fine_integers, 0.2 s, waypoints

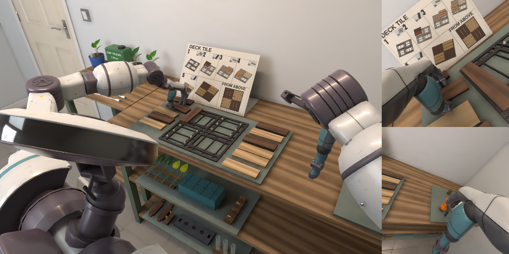R 644 -265 277, 0 0 -100, 97 -26 0, 119, tips 21 -14 152, 30 130 154, 6 130 155. L 857 551 34, 2 1 -100, -100 -3 -2, 50, tips 21 -23 154, 30 -93 155, 6 -93 154. Base. Camera 56 -382 753, 56 59 -57, 70 -72 -6
64360,-26481,27702,24940,19082,38,11900,2128,-1363,15189,2994,12962,15359,574,13028,15450,85719,55057,3381,-22436,21729,-151,5020,2134,-2275,15352,2977,-9350,15488,578,-9320,15448,0,0,0

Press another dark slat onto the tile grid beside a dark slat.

64456,-26481,27666,24855,19217,4,11900,2124,-1353,15192,2996,12954,15362,572,13023,15453,85781,55095,3105,-22541,21819,-54,2858,2134,-2875,15352,2977,-8750,15488,577,-8798,15442,16,-4,-1
